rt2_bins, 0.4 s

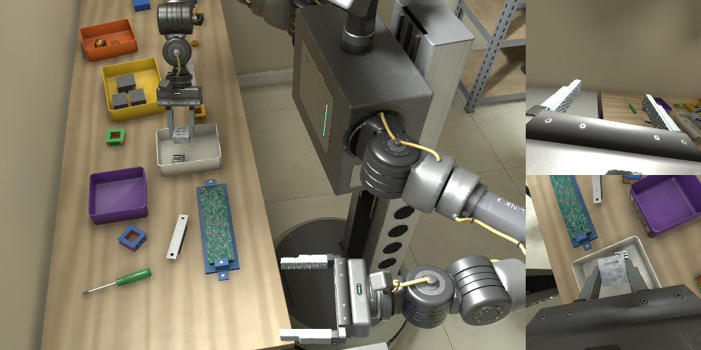R 437 -157 103, 13 52 -84, 97 -26 0, 41. L 333 477 328, 96 -28 -7, -28 -96 -1, 110. Base. Camera 453 827 1049, -15 -63 -76, -97 24 -1

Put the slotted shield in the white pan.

0 132 115 124 127 128 125 183 128 128 128 128 128 128 0 128 128 128
